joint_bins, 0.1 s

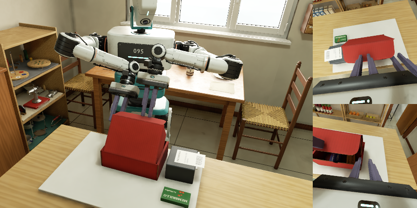R joints 106 6 -111 133 -123 101 140, 401 -59 141, 73 -15 -67, -20 -98 0, 27. L joints 95 36 -80 129 -109 93 81, 434 83 206, 49 -10 -87, -20 -98 0, 18. Torso joints 399. Base. Camera 1290 176 733, -87 -6 -49, -9 99 5

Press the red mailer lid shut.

129 148 133 122 135 113 101 54 128 128 128 128 128 128 128 36 128 128 128 128
